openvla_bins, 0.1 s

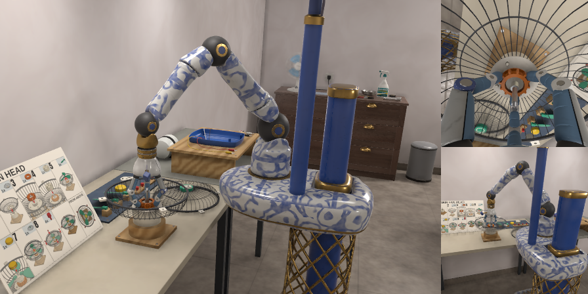R -235 172 1415, -4 96 28, -93 -14 34, 48, tips 0 -32 146, 28 16 146, -28 16 146. Base. Camera 682, 4 -96 -28

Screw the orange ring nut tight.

128 128 128 126 167 139 60 128 128 128 128 129 128 128 128 128 128 128 128
